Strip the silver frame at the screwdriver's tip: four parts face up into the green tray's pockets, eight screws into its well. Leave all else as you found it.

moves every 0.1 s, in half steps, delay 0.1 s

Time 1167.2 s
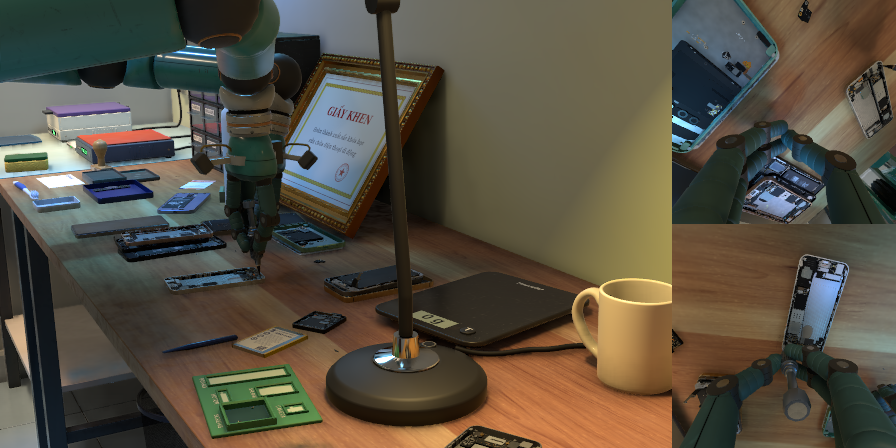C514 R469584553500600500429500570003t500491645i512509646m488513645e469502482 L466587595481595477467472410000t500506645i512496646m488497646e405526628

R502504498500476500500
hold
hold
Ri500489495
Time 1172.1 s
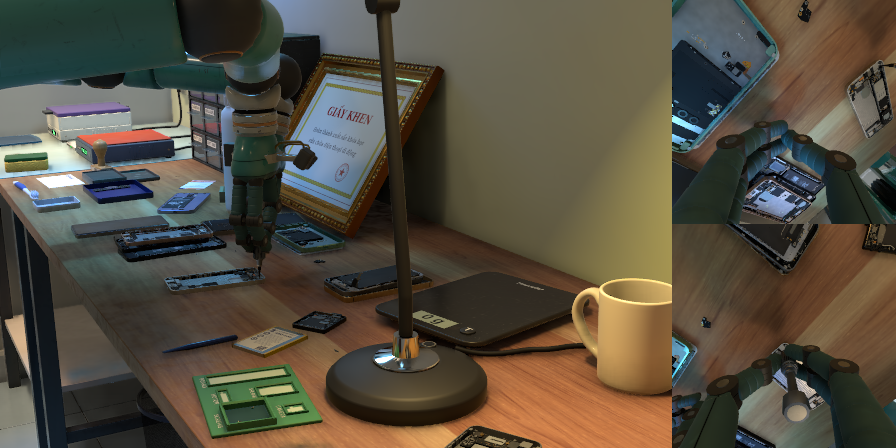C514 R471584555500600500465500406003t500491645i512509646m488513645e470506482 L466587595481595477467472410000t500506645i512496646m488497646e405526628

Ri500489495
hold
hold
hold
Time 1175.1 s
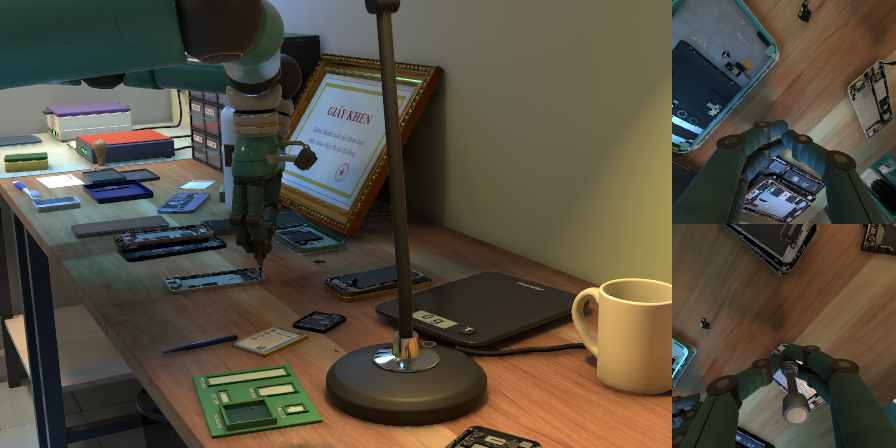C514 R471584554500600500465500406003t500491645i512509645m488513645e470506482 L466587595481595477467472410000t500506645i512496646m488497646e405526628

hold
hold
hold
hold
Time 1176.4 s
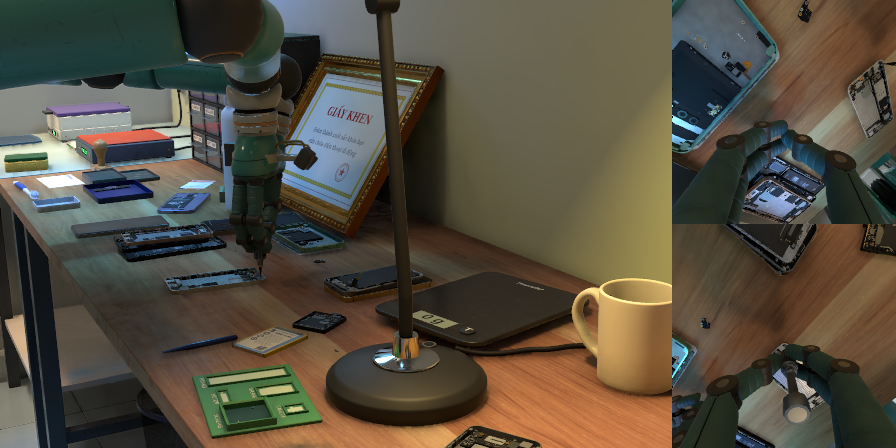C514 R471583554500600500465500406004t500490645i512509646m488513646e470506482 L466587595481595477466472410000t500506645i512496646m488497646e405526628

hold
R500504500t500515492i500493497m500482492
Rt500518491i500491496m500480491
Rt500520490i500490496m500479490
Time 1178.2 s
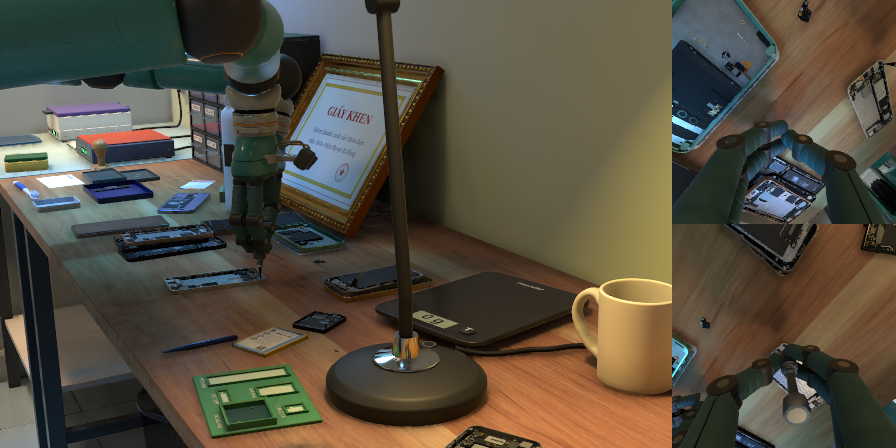C514 R471584554500600500465500406003t500491645i512509646m488513646e470506482 L466587595481595477466472410000t500506645i512496646m488497646e405526628

R500500500
R500496500
R500492500t500518490i500491496m500480490
R500488500t500514494i500495498m500483493
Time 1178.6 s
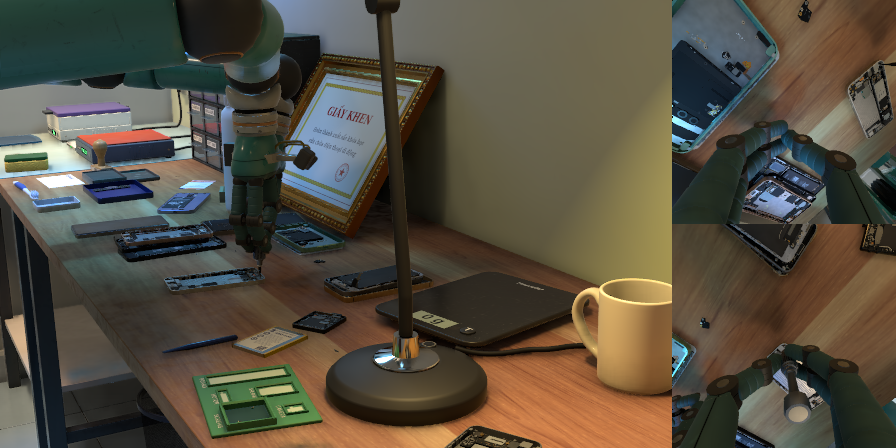C514 R471583554500600500465500406003t500491645i512509646m488513646e470506482 L466587595481595477467472410000t500506645i512496646m488497646e405526628

R500486500500506500500e498484500
R500490500500542500500
R502496498500580500500t500515493
R499500496500598500500
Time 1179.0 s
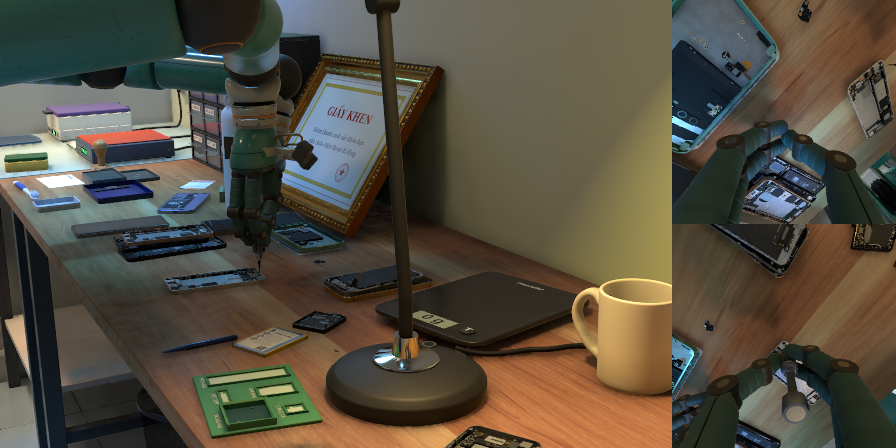C514 R471581554500600500453500412004t500490645i512509646m488513646e469503482 L466587595481595477466472410000t500506645i512496646m488497646e405526629

R499500496500602500500t500517492i500493497m500481492e498490500
R499500496500604500500t500519490i500491496m500479490
R498500498502604500500t500521488i500489495m500478489
R495502497500604500500e500494498
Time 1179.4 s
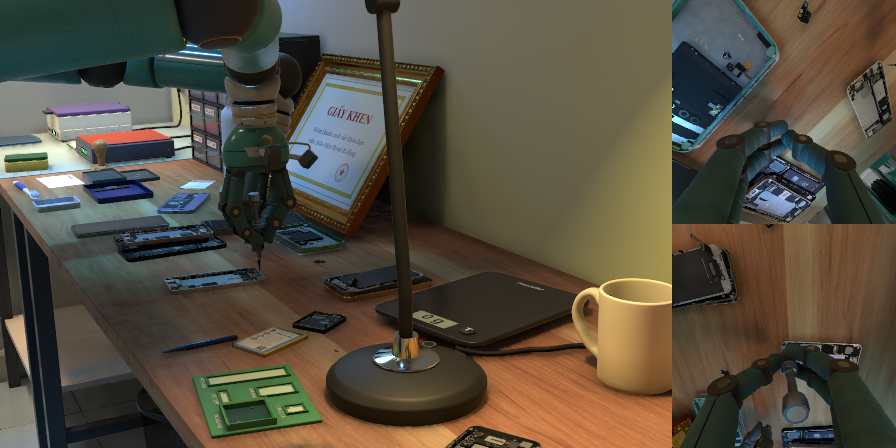C514 R471581553500600500403500475003t500491645i512509646m488513646e469502481 L466587595481595477467472410000t500506645i512496646m488497646e405526628

R498498498500602500500
R496498501500602500500t500520489
R496498501502602500500e498492502
R496500501502604500500
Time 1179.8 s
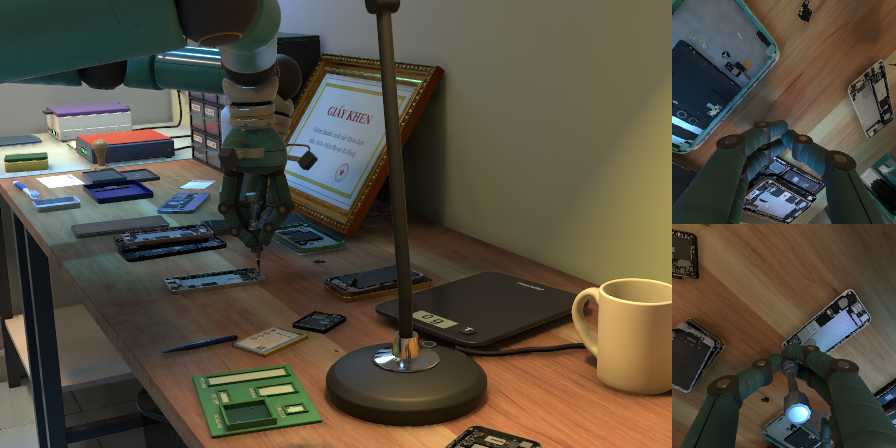C514 R470581553500600500413500548003t500491645i512509646m488513646e469501482 L466587595481595477466472410000t500506645i512496646m488497646e405526629

R498500500500604500500e499492504
R496502501500604502500
R496500503502604500500e498490502
R498498502502604500500
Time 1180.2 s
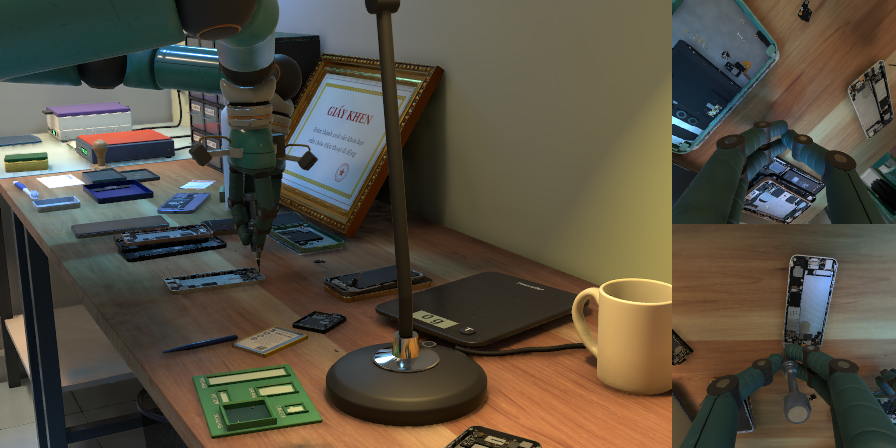C514 R469581553500600500471500596003t500491645i512509646m488513646e469499482 L466587595481595477467472410000t500506645i512496646m488497646e405526629

R498498502500596500500
R498500502500560500500
R500500502500522500500
R500500500t500518490i500491496m500479490
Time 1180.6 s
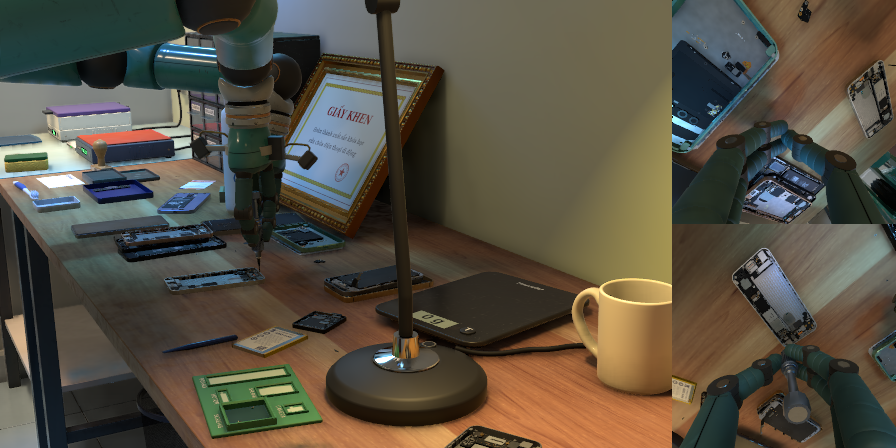C514 R469581554500600500524500597003t500491645i512509646m488513646e469499483 L466587595481595477466472410000t500506645i512496646m488497646e405526629

Rt500514493i500495498m500482492
hold
hold
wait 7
R500500502500544500500e498490502
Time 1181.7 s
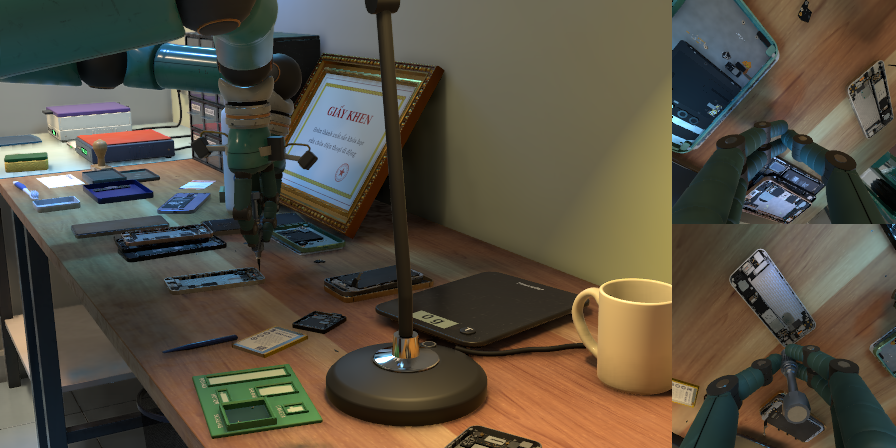C514 R469581554500600500525500597004t500490645i512509646m488513646e469499483 L466587595481595477467472410000t500506645i512496646m488497646e405526629

R501500504500588500500
R501500504502604500500t500515493i500493498e497488509
R501500504502604500500t500517491i500492496m500480490
R501498504502606500500t500520490i500490496m500478490
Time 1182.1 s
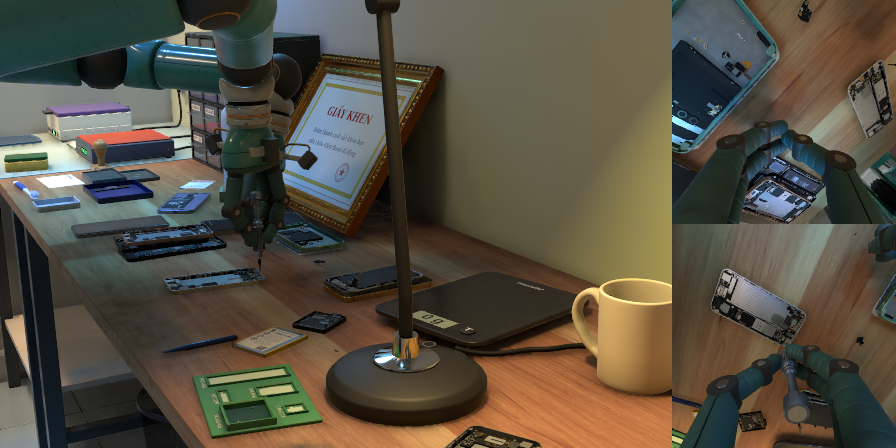C514 R469581554500600500576500566004t500490645i512509646m488513646e468496484 L466587595481595477467472410000t500506645i512496646m488497646e405526628

R501500504500606502500t500521489i500489495m500478489e499494506
R502500502500606502500
R502500502500606500500e499488506
R504500501500604500500
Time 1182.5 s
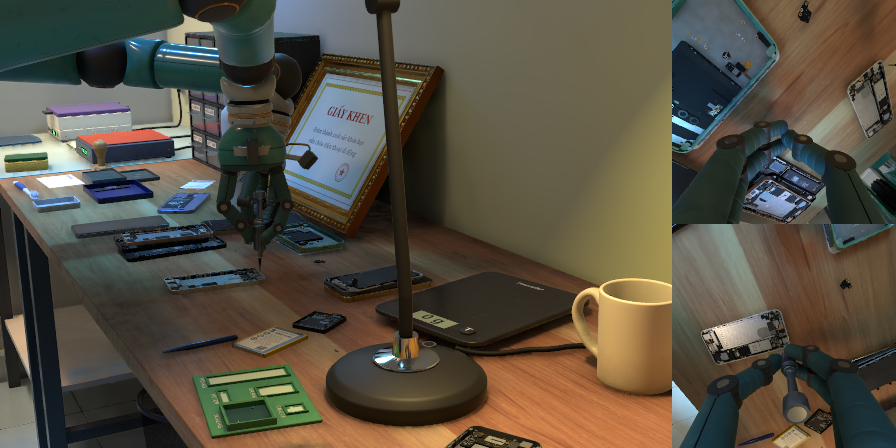C514 R469581555500600500600500503003t500491645i512509646m488513646e468495485 L466587595481595477467472410000t500506645i512496646m488497646e405526628

R504498501502604500500e497486505 Le500498500
R504502499502606500500
R502500500502598500500
R502504500500562500500
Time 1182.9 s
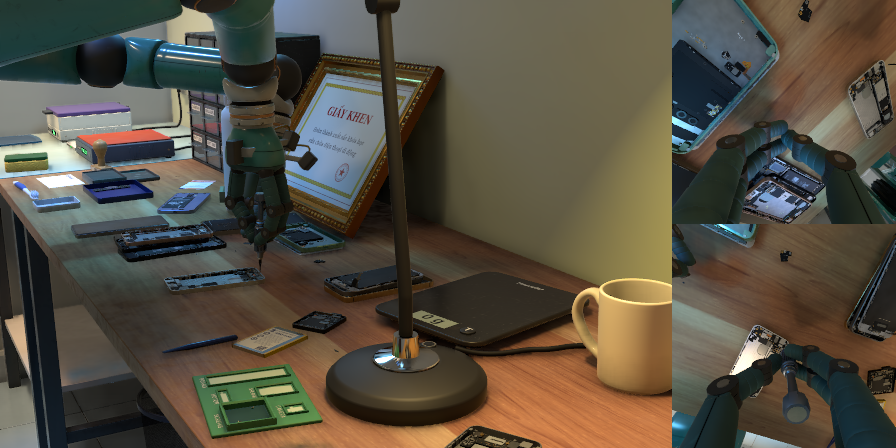C514 R470581555500600500567500426003t500491645i512509646m488513646e467493486 L466587595481595477467472410000t500506645i512496646m488497646e405525628

R502510500500524500500
R500512500t500518490i500492496m500479490
R500510500t500514493i500495498m500483492
R500506500
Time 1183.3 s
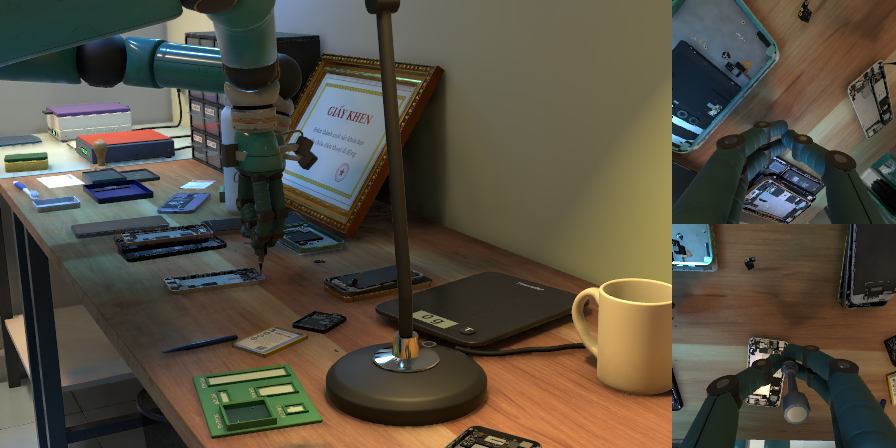C514 R470583555500600500552500414003t500491645i512509646m488513646e467494486 L466587595481595477467472410000t500506645i512496646m488497646e405525628

R500504500e497494507
R498504500e499496504
R498504500
Rt500515493i500494498m500482492
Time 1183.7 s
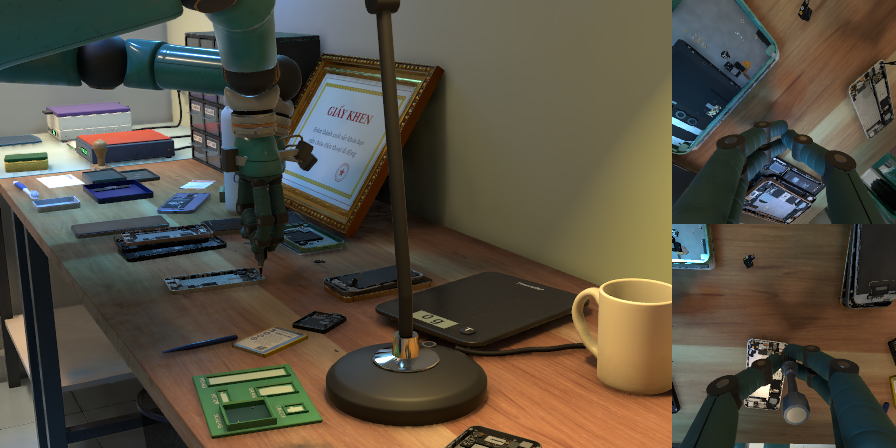C514 R470584555500600500552500415004t500490645i512509646m488513646e467494487 L466587595481595477466472410000t500506645i512496646m488497646e405526629

Rt500514493i500495498
hold
Rm500483492
hold
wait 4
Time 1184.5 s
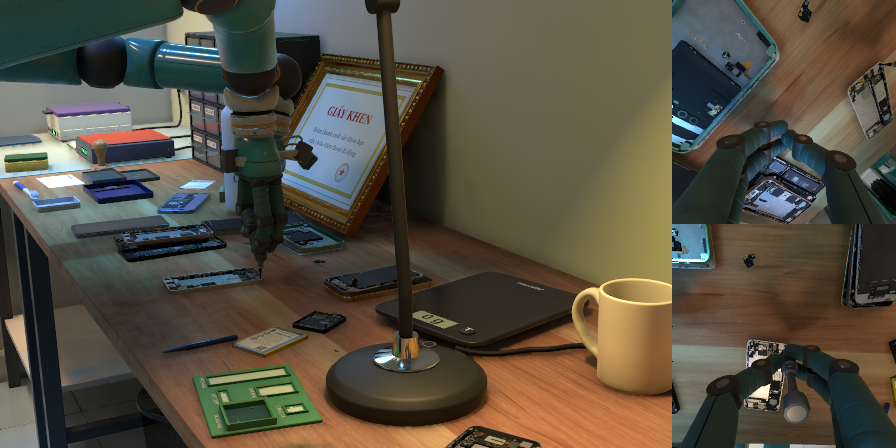C514 R470584555500600500552500415004t500490645i512509646m488513646e467494487 L466587595481595477466472410000t500506645i512496646m488497646e405526629

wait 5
R500494500
R500490500
R500492500
hold
R498500500
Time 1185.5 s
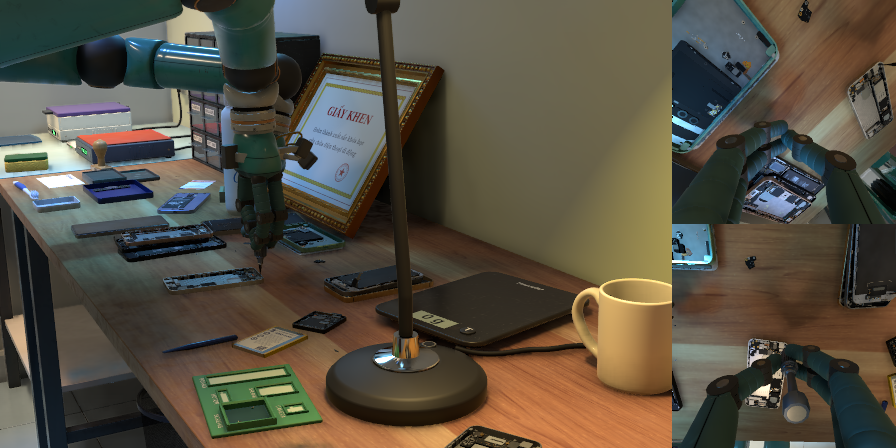C514 R470583555500600500552500415004t500490645i512509646m488513646e467493487 L466587595481595477466472410000t500506645i512496646m488497646e405526629

R496500499
R496502499
hold
R500504500
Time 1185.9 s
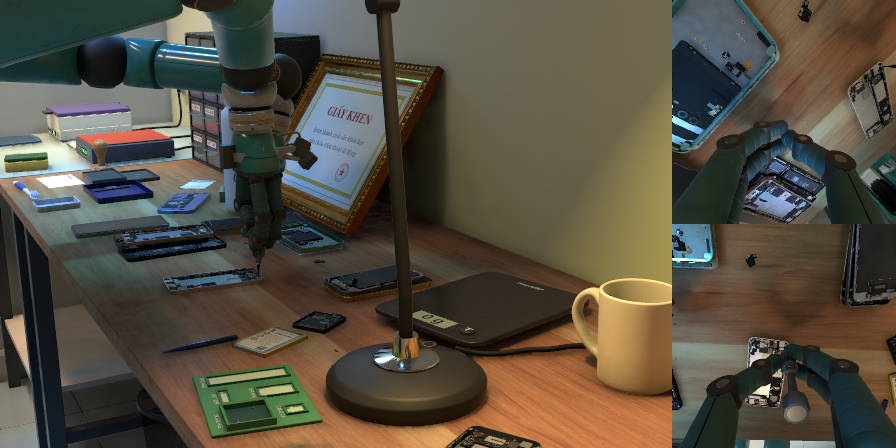C514 R470583555500600500552500415004t500490645i512509646m488513646e467493487 L466587595481595477467472410000t500506645i512496646m488497646e405526629

R500504500
R500504500
R500504500
hold
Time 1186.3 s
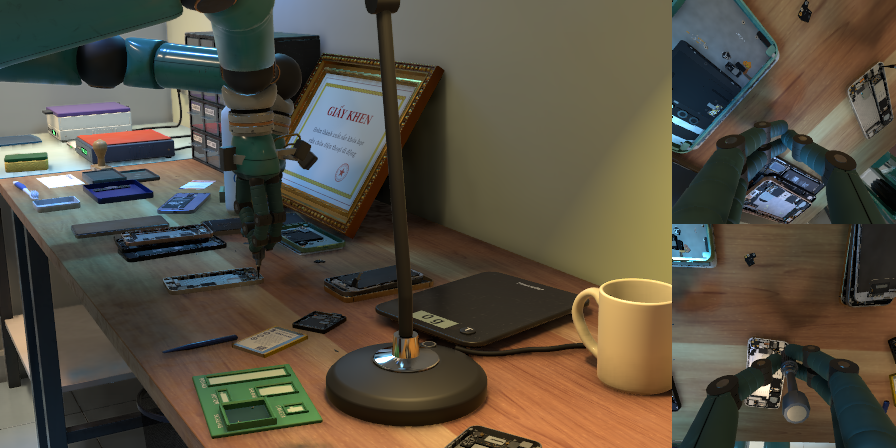C514 R470584555500600500552500415004t500490645i512509646m488513645e467494487 L466587595481595477467472410000t500506645i512496646m488497646e405526629

Rt500517492i500493497m500481492
Rt500519490i500491496m500480490
Rt500521489i500489496m500478490
hold
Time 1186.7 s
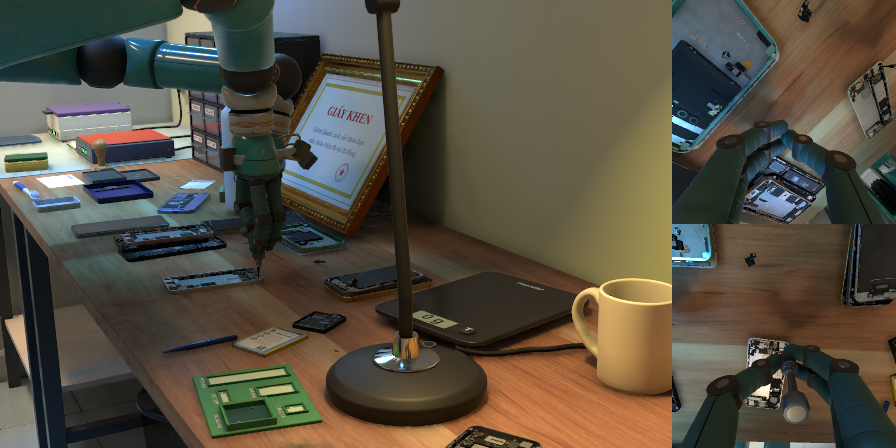C514 R470584555500600500552500415003t500491645i512509646m488513645e467494487 L466587595481595477467472410000t500506645i512496646m488497646e405526628

hold
hold
hold
hold
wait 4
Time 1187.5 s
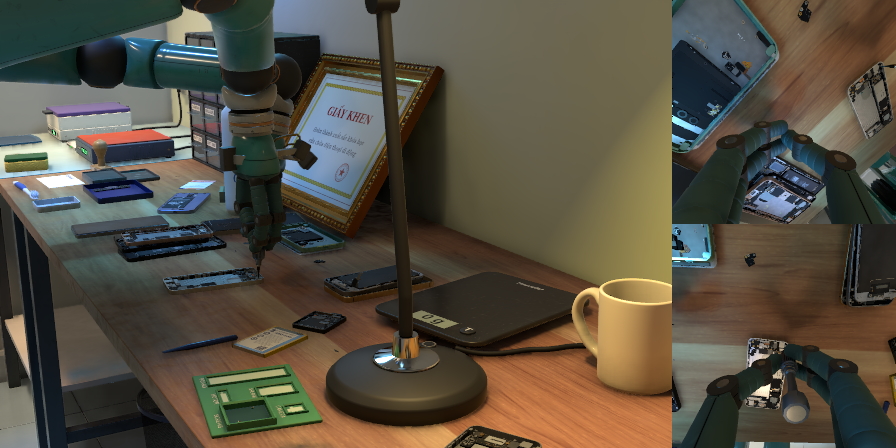C514 R470584555500600500552500415003t500491645i512508646m488513645e467494487 L466587595481595477466472410000t500506645i512496646m488497646e405526628

R500504500498474500500
R498504500498444500500
R498504500500424500500e502508500
R496504501500412500500
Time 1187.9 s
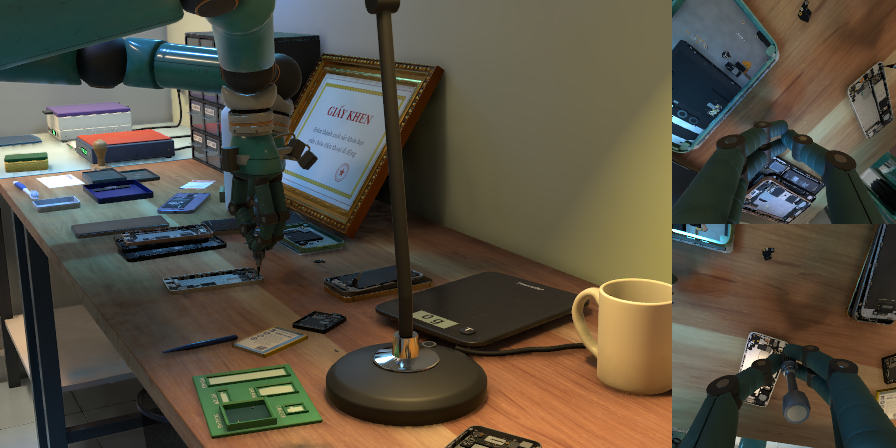C514 R469584555500600500572500431003t500491645i512508646m488513645e468494487 L466587595481595477466472410000t500506645i512496646m488497646e405526628

R496504501498406500500
R498504498498404500500e504508497
R498504498500404500500
R495504497500404500500
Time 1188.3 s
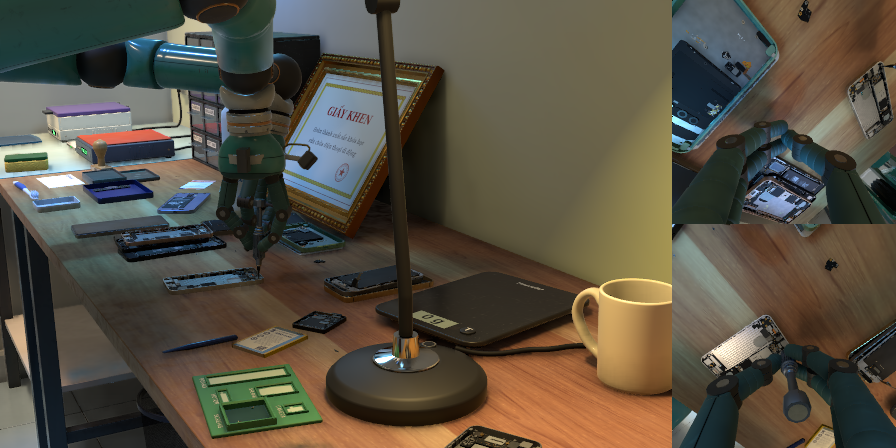C514 R469584555500600500600500501003t500491645i512509646m488513645e468496486 L466587595481595477466472410000t500506645i512496646m488497646e405526629

R497504496498404500500e502506498
R497504496498406500500
R497504496500404500500
R499504494500404500500
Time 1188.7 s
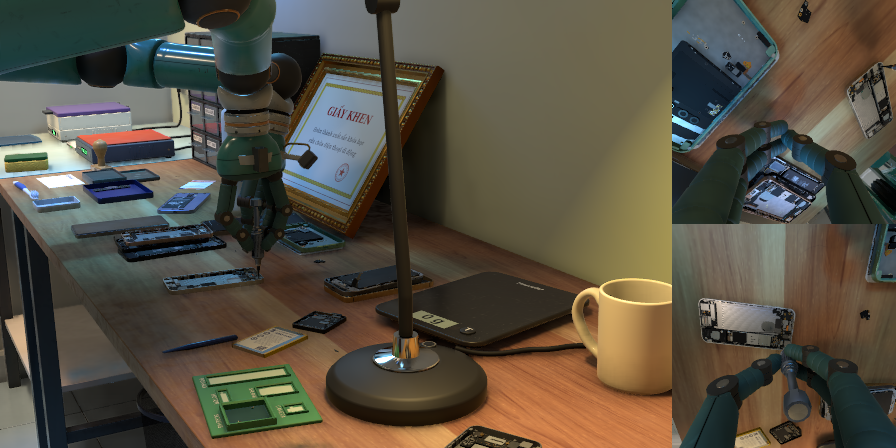C514 R468584555500600500582500557003t500491645i512509646m488513645e468497485 L466587595481595477467472410000t500506645i512496646m488497646e405526628

R499504494498404500500e501504496
R499504496498406500500
R501504496498406500500
R501504496498410500500
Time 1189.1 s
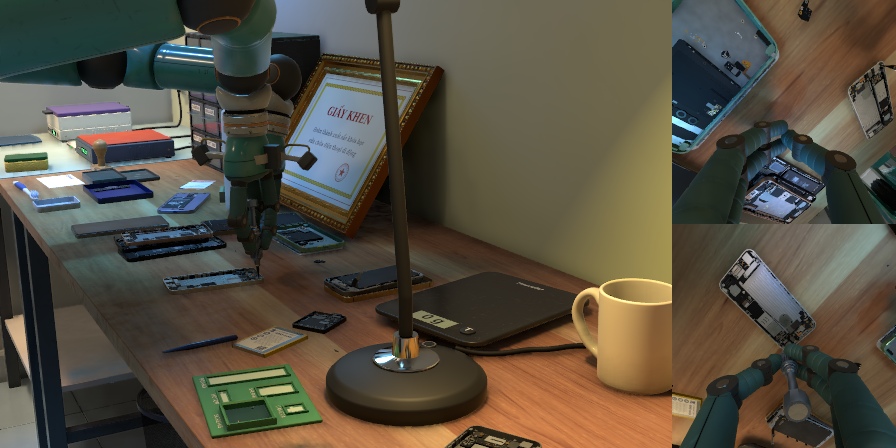C514 R468584554501600500526500597003t500491645i512509646m488513645e469499484 L466587595481595477466472410000t500506645i512496646m488497646e405526629

R501504496500442500500e500500500
R500504498
hold
hold
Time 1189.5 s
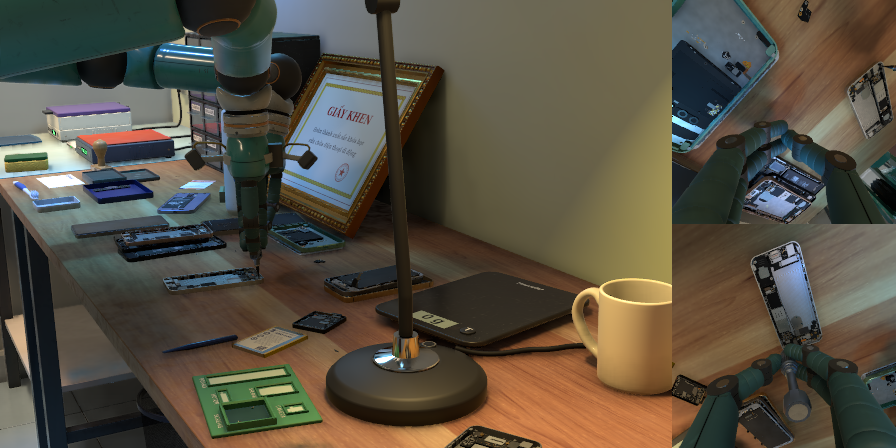C514 R468584553501600500493500600003t500491645i512509646m488513645e469499483 L466587595481595477466472410000t500506645i512496646m488497646e405526629

hold
hold
hold
hold
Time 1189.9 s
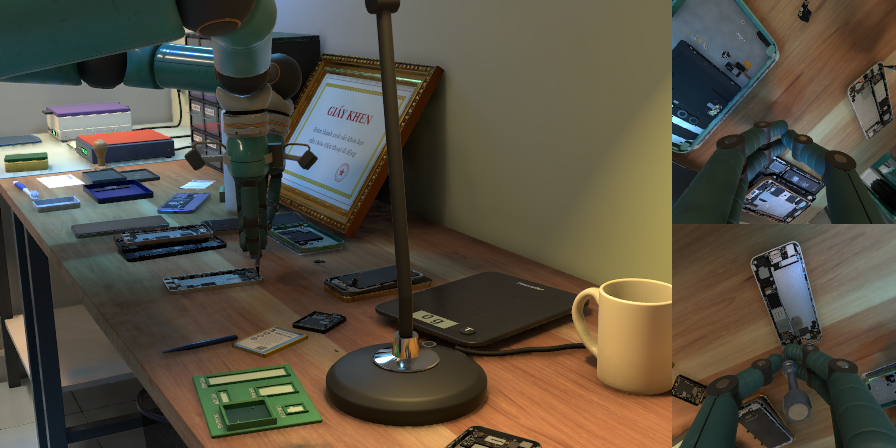C514 R468584553501600500493500600003t500491645i512509646m488513645e469499483 L466587595481595477466472410000t500506645i512496646m488497646e405526629

hold
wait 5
R500504498498472502500
R502504498498442500500
R502504498500422500500
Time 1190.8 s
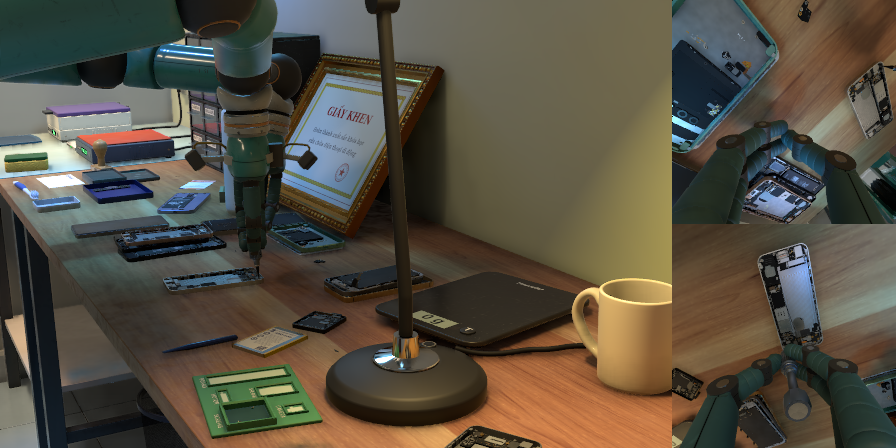C514 R468584553500600500473500596003t500491645i512509646m488513645e469500483 L466587595481595477466472410000t500506645i512496646m488497646e405526629

R504504497500410500500
R504504497498404500500e501506496
R504504497498402500500
R504504499498402500500e500504502
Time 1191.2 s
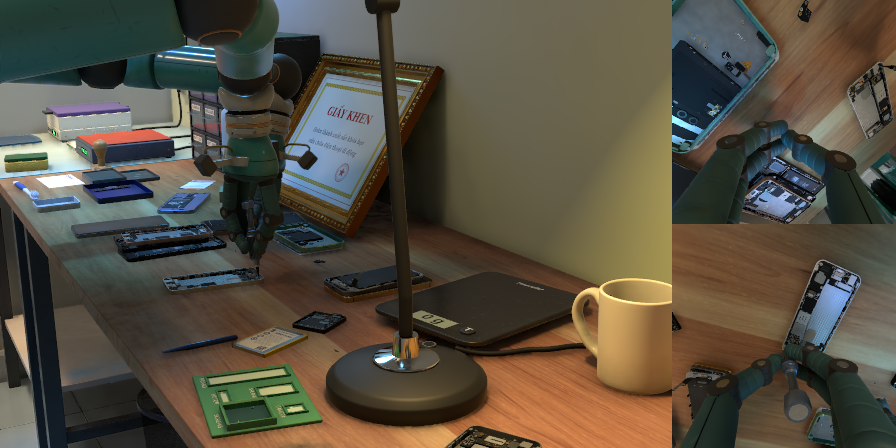C514 R469584553500600500418500558003t500491645i512509646m488513645e469501482 L466587595481595477466472410000t500506645i512496646m488497646e405526629

R504504499498404500500
R504504501500404500500
R502502502500404500500e502508498
R502502502500404500500
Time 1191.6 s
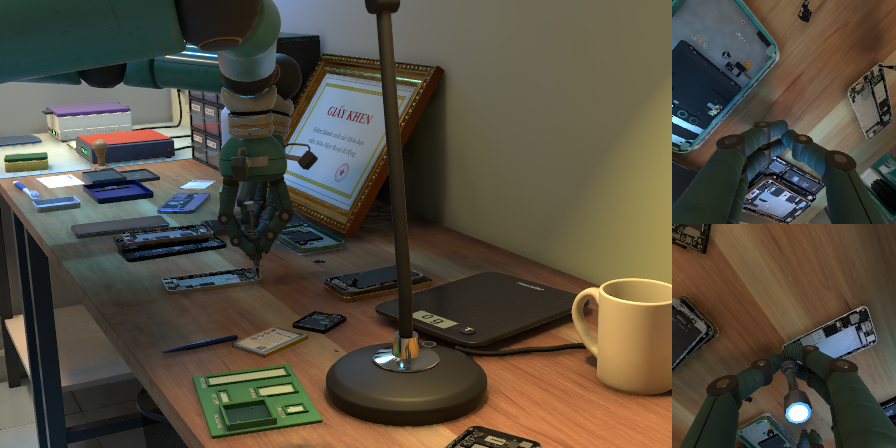C514 R470584553500600500400500491003t500491645i512509646m488513645e469503482 L466587595481595477466472410000t500506645i512496646m488497646e405526628

R502502502498404500500e500502502
R504502501498404500500
R503502504500404500500
R501502504500404500500e500504502
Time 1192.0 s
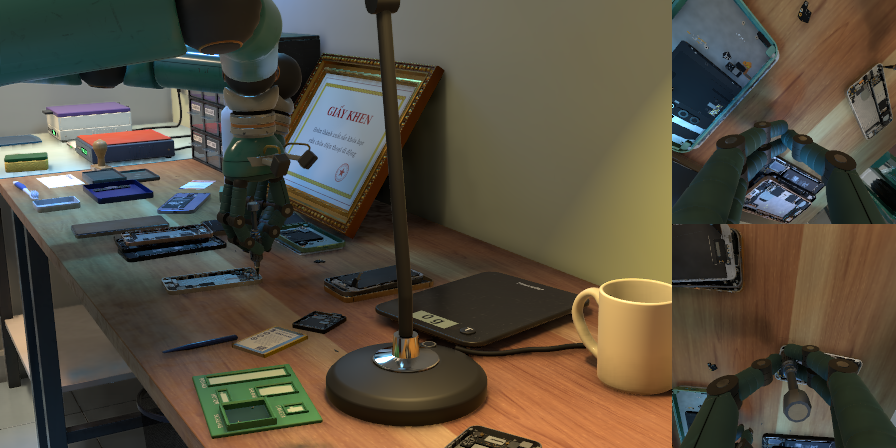C514 R470584554500600500424500435003t500491645i512509646m488513645e470503482 L466587595481595477466472410000t500506645i512496646m488497646e405526629

R500502502500410500500
R500502502500442500500i500489495
R500502500t500518491i500491496m500480491
Rt500519490i500490495m500479490
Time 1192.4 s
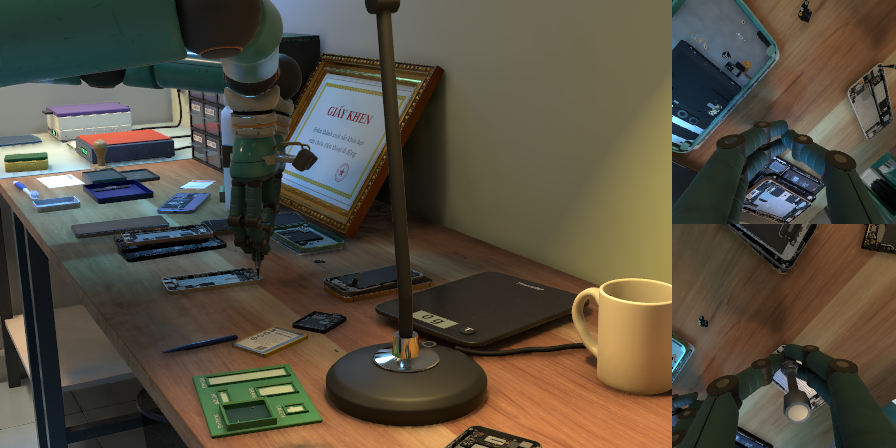C514 R470584554500600500467500406003t500490645i512508646m488513645e470505482 L466587595481595477467472410000t500506645i512496646m488497646e405526628

Rt500520489i500489495m500478490
hold
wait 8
R500496500
R500492500
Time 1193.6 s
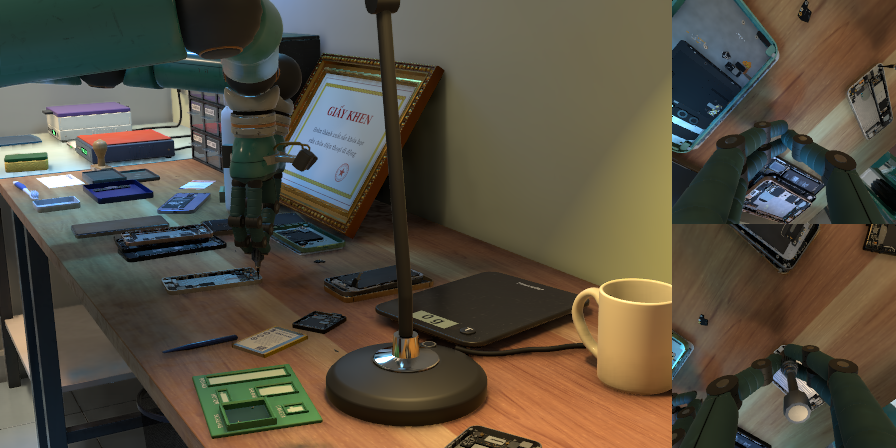C514 R470584554500600500467500406003t500491645i512508646m488513646e470505482 L466587595481595477467472410000t500506645i512496646m488497646e405526628

Rt500518491i500491496m500480491
Rt500514494i500495498m500483493
hold
Ri500494497
